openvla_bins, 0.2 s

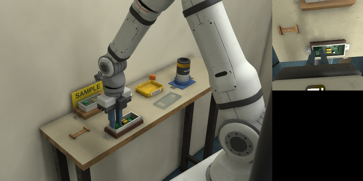R -71 111 1041, 1 87 50, 71 -36 61, 18. Base. Camera 654, -1 -87 -50

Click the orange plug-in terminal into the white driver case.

128 123 125 128 128 128 41 128 128 128
